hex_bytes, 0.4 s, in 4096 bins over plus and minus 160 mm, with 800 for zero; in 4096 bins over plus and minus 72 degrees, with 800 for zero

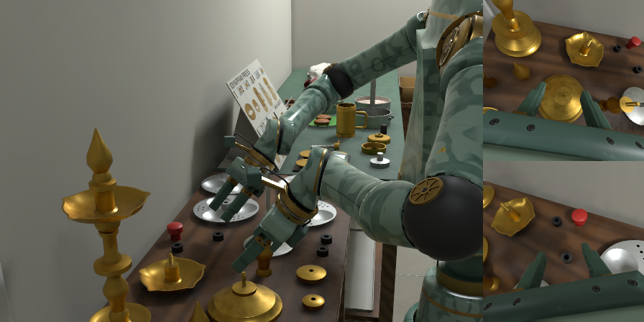R -64 524 1163, -64 71 -29, -41 0 91, 60. L -8 477 872, -61 77 20, 32 0 95, 60. Base. Camera 593, -1 33 94, 100 4 0

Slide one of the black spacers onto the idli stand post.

7527FC90081C8077F598B800800800800800800745800800800
